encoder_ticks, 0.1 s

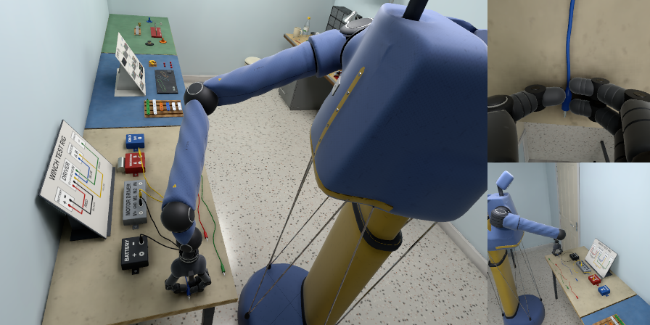R joints 66 -8 -110 82 -67 -20 -23, 509 306 3, -3 7 -100, -92 -39 0, 4, tips 0 -16 159, 15 10 160, -15 12 160. Torso joints 932. Base. Camera 407 807 1017, -1 -77 -64, -99 -9 13
2800,1952,795,2981,1291,1822,1786,4,0,-16,159,15,10,160,-15,12,160,932,0,0,2048

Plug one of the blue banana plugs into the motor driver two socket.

2799,1952,794,2978,1293,1822,1783,0,0,-9,156,15,6,158,-15,6,158,931,0,0,2048
